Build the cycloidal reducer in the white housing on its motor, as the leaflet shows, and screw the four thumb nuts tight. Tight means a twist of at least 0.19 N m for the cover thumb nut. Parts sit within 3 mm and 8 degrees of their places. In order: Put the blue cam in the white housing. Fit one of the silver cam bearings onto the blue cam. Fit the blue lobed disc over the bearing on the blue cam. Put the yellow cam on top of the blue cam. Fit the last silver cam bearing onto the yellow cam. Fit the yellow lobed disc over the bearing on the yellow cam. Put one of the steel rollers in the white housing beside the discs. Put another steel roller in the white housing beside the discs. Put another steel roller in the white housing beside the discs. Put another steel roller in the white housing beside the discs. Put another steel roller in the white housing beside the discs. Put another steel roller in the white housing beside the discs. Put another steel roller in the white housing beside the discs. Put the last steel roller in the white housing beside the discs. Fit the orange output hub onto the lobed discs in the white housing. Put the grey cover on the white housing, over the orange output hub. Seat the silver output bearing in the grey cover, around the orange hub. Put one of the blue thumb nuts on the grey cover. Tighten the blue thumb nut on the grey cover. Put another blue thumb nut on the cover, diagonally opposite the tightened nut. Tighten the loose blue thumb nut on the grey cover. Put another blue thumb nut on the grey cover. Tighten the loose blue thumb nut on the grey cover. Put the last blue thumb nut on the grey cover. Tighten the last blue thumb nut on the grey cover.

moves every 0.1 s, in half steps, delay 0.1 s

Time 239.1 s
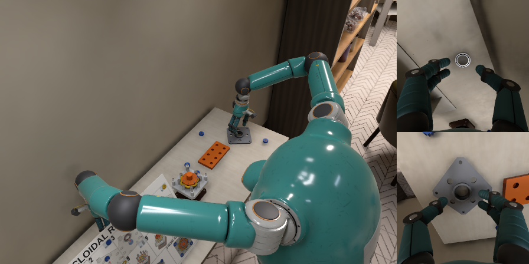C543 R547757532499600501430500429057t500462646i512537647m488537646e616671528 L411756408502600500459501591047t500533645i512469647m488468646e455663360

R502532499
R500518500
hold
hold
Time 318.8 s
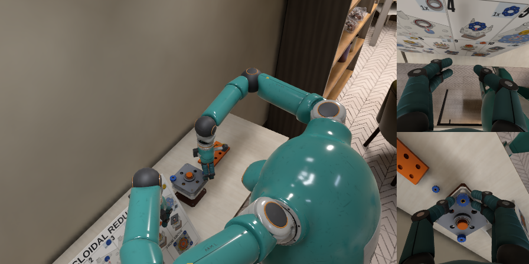C543 R503737451499600502543502410030t500476646i512523647m488523647e550673508 L467714374501600501559499581039t500529645i512473647m488473647e478643302

R499500498500392500500
R500500500500390500500
R500500500500390500500
R500500500500392500500
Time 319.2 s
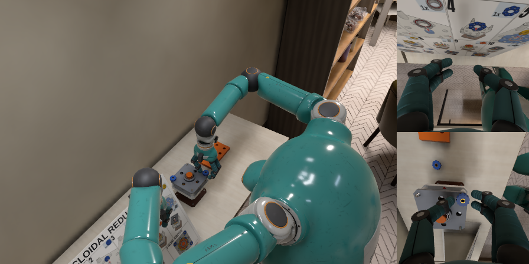C543 R503737451499600501595501470030t500476646i512523647m488523647e550672508 L467714374501600501559499581039t500529645i512473647m488473647e478643302

R499500498500392500500e499492498
R499500498500390500500
R500500500500390500500
R502502499500398500500
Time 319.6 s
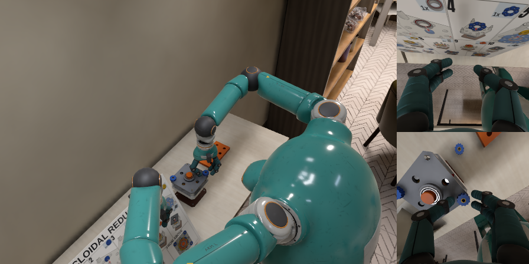C543 R503737451499600501587500549030t500476646i512523647m488523647e550672507 L467714374501600501559499581039t500529645i512473647m488473647e478643302

R502500499500436500500
hold
R500500500
R500500500500500500500
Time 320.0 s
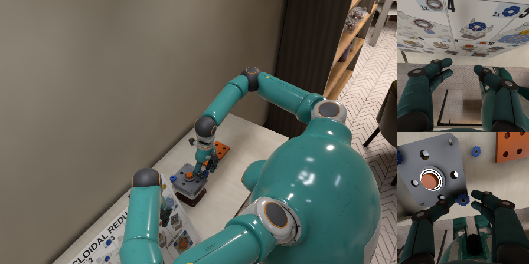C543 R503737450499600501569499572030t500476646i512523647m488523647e550672507 L467714374501600501559499581039t500529645i512473647m488473647e478643302

hold
Rt500505500i500495500m500495500
R498500501500502500500t500506500i500494500
Rt500506500m500495500
R500500500500504500500t500506500i500494500m500495500
R500500500500506500500t500500499i500494500m500495500
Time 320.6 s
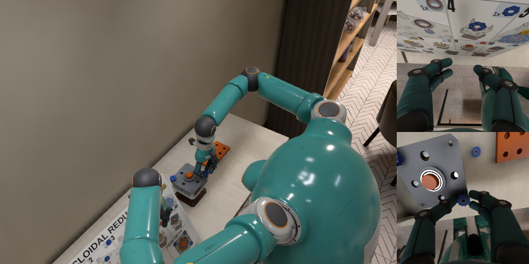C543 R503737450499600501571499571019t500481646i512518647m488518647e550672507 L467714374501600501559499581039t500529645i512473647m488473647e478643302

R501500502500510500500i500499500m500495500
R501500502500518500500t500504499i500498499m500498500
R500500500500542500500t500510497i500496498m500497498
R500500500500568500500t500514496i500493497m500495497e499496498
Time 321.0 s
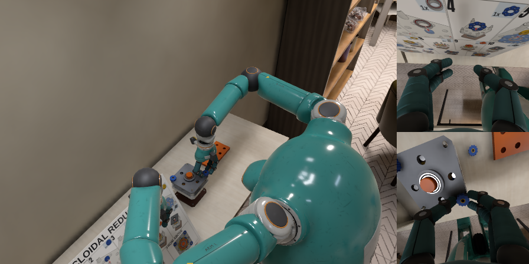C543 R503737451499600501582500557017t500481646i512516647m488516647e550672507 L467714374501600501559499581039t500529645i512473647m488473647e478643302

R500500500500588500500t500511497i500494498m500495498
R501500502500600500500i500493498m500495498
R503500501500604500500t500511496i500492497m500494498
R503500501500604500500t500510496i500493497m500495498
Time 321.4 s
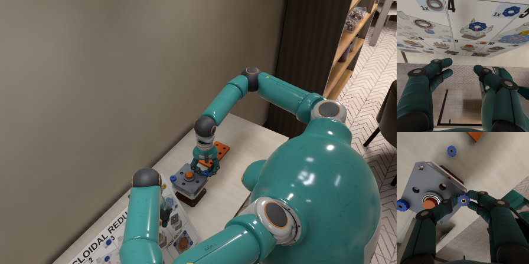C543 R503737451499600501599501489016t500482646i512516647m488516646e550672508 L467714374501600501559499581039t500529645i512473647m488473647e478643302

R503500501499604498500t500511496m500494498e500498500
R502500499499606498500t500512495i500492497m500493497
R502500499500606500500t500513495
R502500499500604500500
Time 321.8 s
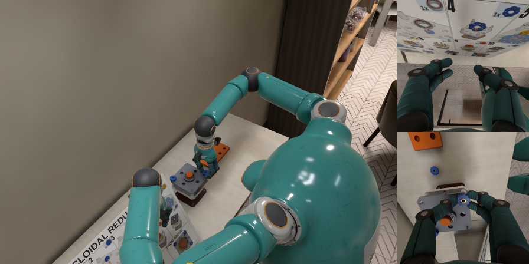C543 R503737451499600501562501422015t500483646i512516646m488515646e550672508 L467714374501600501559499581039t500529645i512473647m488473647e478643302

R503498498500604500500m500493498
R503498498500604500500
R503500498499604498500e497498499
R501500497499606498500
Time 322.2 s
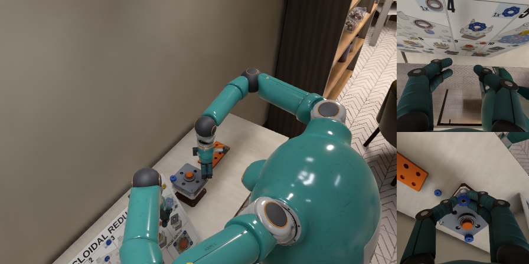C543 R503737451500600501489501401015t500483646i512516646m488515646e550673508 L467714374501600501559499581039t500529645i512473647m488473647e478643302

R501498497500606500500
R501498497500604500500
R501500497500604500500
R501500497500604500500
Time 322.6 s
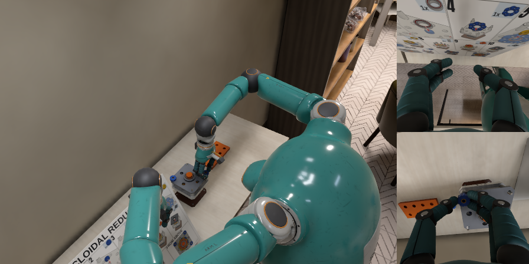C543 R504737451500600501421501438015t500483646i512516646m488515646e550674508 L467714374501600501559499581039t500529645i512473647m488473647e478643302

R501498497500604500500
R499498498500606500500e499498498
R499498498500606500500
R499498498500604500500
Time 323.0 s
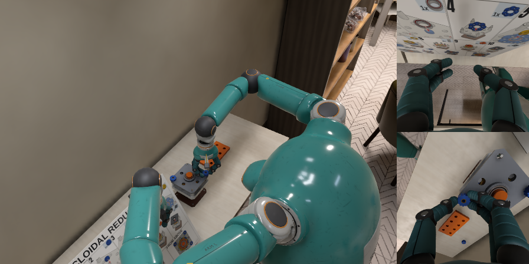C543 R504737451500600501401500512015t500483646i512516646m488516646e550674508 L467714374501600501559499581039t500529645i512473647m488473647e478643302

R499500498500604500500
R497498499500606500500
R497498499500606500500
R497498499501604502500
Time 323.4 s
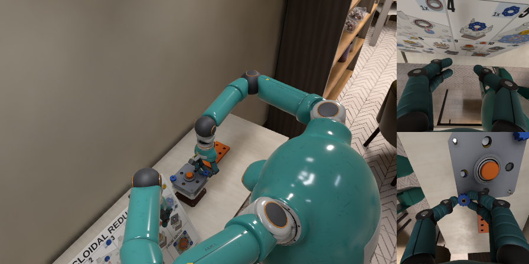C543 R504737450500600501431499573015t500483646i512516646m488516646e550676508 L467714374501600501559499581039t500529645i512473647m488473647e478643302

R498498501503604501500e499496498
R498498501500606500500
R498498501500606500500
R498498501500598500500
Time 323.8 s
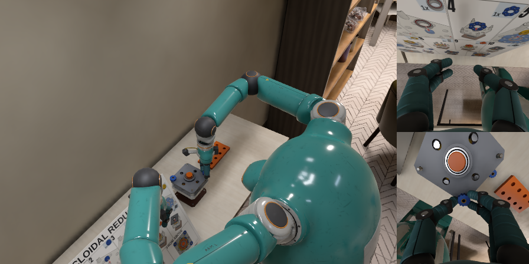C543 R503737450500600501513499599016t500483646i512516647m488516647e550677508 L467714374501600501559499581039t500529645i512473647m488473647e478643302

R500498500500562500500
R501498502
Rt500509497i500494498m500495498
Rm500494498
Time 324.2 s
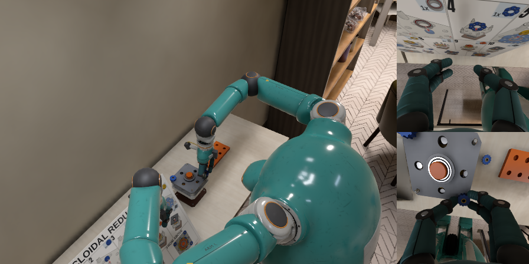C543 R503737450499600501539499592016t500483646i512516647m488516647e551677508 L467714374501600501559499581039t500529645i512473647m488473647e478643302

Rt500507497i500495498m500495498
R500498500500498500500t500503499i500498499m500498499
R500500500500494500500t500499500i500501500m500501500
R500500500500480500500t500498500i500502500m500502500
R500500500500462500500t500497500i500503500m500504500
R500500500500432500500t500496500i500504500m500505500e497490499
